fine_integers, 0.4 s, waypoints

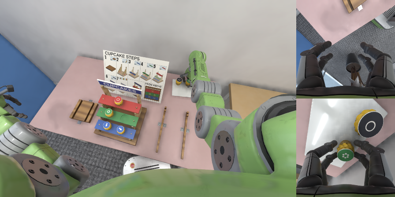R 602 -409 36, 1 -8 -100, 97 24 -1, 40, tips 18 -28 147, 18 28 147, -18 27 147, -18 -28 147. L 434 555 266, 0 0 -100, -85 -53 0, 71, tips 18 44 146, 18 -43 147, -18 -44 147, -18 44 146. Base. Camera 99 -11 828, 47 -8 -88, -17 -98 0
60230,-40874,3620,18950,24302,-874,3954,1838,-2774,14656,1842,2780,14654,-1842,2737,14658,-1842,-2783,14656,43417,55471,26569,27482,-15201,56,7140,1820,4402,14621,1842,-4337,14650,-1842,-4361,14669,-1842,4361,14620,0,0,0

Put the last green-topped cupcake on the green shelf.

60229,-40823,3401,18932,24271,-845,3162,1838,-2312,14652,1842,2266,14649,-1842,2231,14653,-1842,-2269,14651,43420,55482,26552,27475,-15196,58,7209,1821,4425,14622,1842,-4407,14651,-1842,-4393,14670,-1842,4392,14621,6,15,2
